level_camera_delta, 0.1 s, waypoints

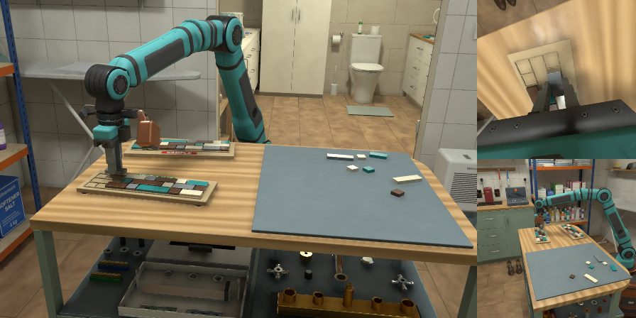R -317 445 1056, 0 100 1, 20 -1 98, 24. Camera 492, 1 37 93, 100 -2 0

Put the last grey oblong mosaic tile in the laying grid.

R500509501500500500476
